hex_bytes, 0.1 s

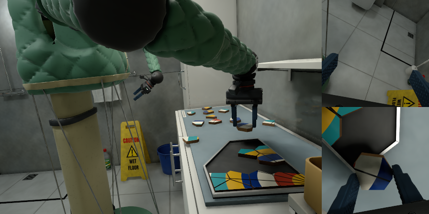R 272 223 645, 0 100 0, -88 0 48, 51. L -206 182 1370, -84 55 1, -12 -20 97, 110. Camera 305, -2 20 98, 99 11 0

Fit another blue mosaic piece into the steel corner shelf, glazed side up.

96478F8027FE8057B79EC800800800800800800000
